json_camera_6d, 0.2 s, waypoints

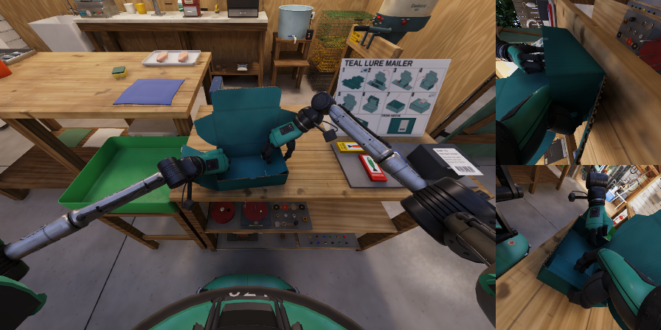R 102 -21 581, -2 64 77, -99 9 -10, 43, tips 15 18 124, 24 75 125, 7 78 126, -9 40 66, -21 39 60. L -107 -10 619, -12 -18 98, -99 10 -10, 0, tips 10 -41 122, 20 -53 125, 8 -52 123, -10 -43 56, -22 -42 51. Base. Head 0 46. Camera 495, 0 -64 -77
{"right": {"position": [0.102, -0.021, 0.581], "rotation": [0.133, 0.762, -0.634, -0.991, 0.088, -0.101], "gripper": 0.043, "thumb": [0.015, 0.018, 0.124], "index": [0.024, 0.075, 0.125], "middle": [0.007, 0.078, 0.126], "ring": [-0.009, 0.040, 0.066], "little": [-0.021, 0.039, 0.060]}, "left": {"position": [-0.107, -0.010, 0.619], "rotation": [0.079, 0.979, 0.188, -0.989, 0.100, -0.105], "gripper": 0.000, "thumb": [0.010, -0.041, 0.122], "index": [0.020, -0.053, 0.125], "middle": [0.008, -0.052, 0.123], "ring": [-0.010, -0.043, 0.056], "little": [-0.022, -0.042, 0.051]}, "base": [0.000, 0.000, 0.000], "head": [-0.002, 0.798]}

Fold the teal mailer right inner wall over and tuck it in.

{"right": {"position": [0.102, -0.015, 0.590], "rotation": [0.132, 0.759, -0.637, -0.981, 0.194, 0.028], "gripper": 0.035, "thumb": [0.015, 0.024, 0.124], "index": [0.024, 0.073, 0.125], "middle": [0.007, 0.074, 0.125], "ring": [-0.009, 0.040, 0.066], "little": [-0.021, 0.039, 0.059]}, "left": {"position": [-0.108, -0.004, 0.628], "rotation": [0.076, 0.983, 0.167, -0.989, 0.095, -0.110], "gripper": 0.000, "thumb": [0.019, -0.071, 0.107], "index": [0.020, -0.038, 0.118], "middle": [0.006, -0.040, 0.117], "ring": [-0.011, -0.043, 0.056], "little": [-0.022, -0.042, 0.051]}, "base": [0.000, 0.000, 0.000], "head": [-0.002, 0.797]}
